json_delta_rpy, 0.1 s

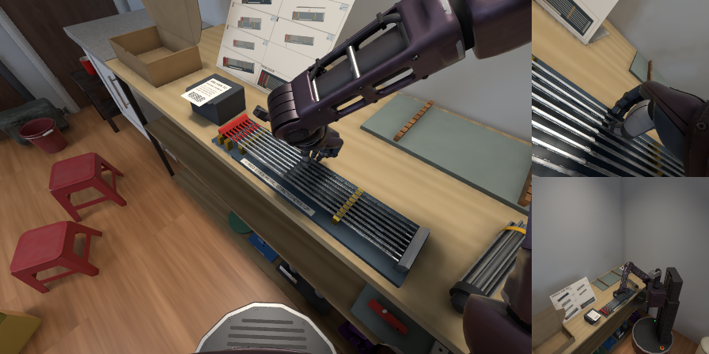R 460 -91 790, 2 -2 -100, 69 -73 3, 14, tips 13 24 104, 20 50 106, 6 51 105, -8 34 53, -18 33 48. Base. Head 2 52. Camera 126 1 1147, 62 2 -79, 4 -100 0

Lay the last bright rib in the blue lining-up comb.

{"arm": {"position": {"x": -0.4, "y": 0.1, "z": 6.5}, "grip": 0.19, "thumb": {"thumb_x": 0.1, "thumb_y": 2.9, "thumb_z": 0.7}, "index": {"index_x": 0.0, "index_y": 1.5, "index_z": 0.0}, "ring": {"ring_x": 0.1, "ring_y": -0.1, "ring_z": 1.2}}}
